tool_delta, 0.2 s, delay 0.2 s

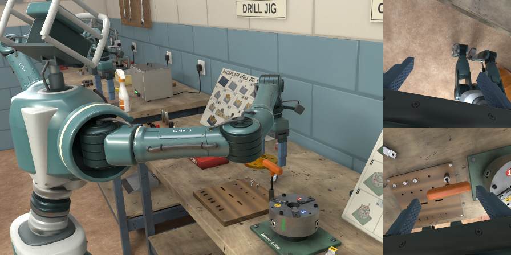R 197 460 1107, 0 100 0, 39 0 -92, 96. L -334 316 1448, 0 100 0, 54 0 -84, 110. Base. Camera 628, -2 31 95, 100 7 0

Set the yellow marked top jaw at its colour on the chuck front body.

R494552488500500527468 L500500500 B500500500
